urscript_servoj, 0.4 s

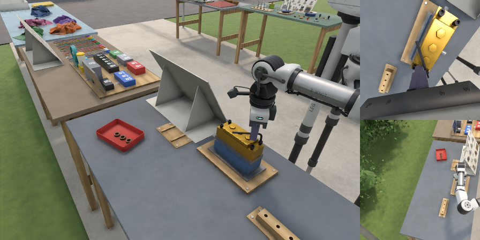R joints -47 104 77 127 71 92 -31, 586 -121 163, -1 1 -100, -78 -62 0, 0. Torso joints 608. Base. Camera 1115 219 639, -48 -66 -58, -81 58 0
servoj([-0.8145, 1.8157, 1.3427, 2.2103, 1.2323, 1.6106, -0.5326])
rq_move(255)
set_torso([0.608])
set_base([0.000, 0.000, 0.0000])

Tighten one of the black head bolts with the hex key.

servoj([-0.8830, 1.8025, 1.2669, 2.3844, 1.1876, 1.6036, -0.5273])
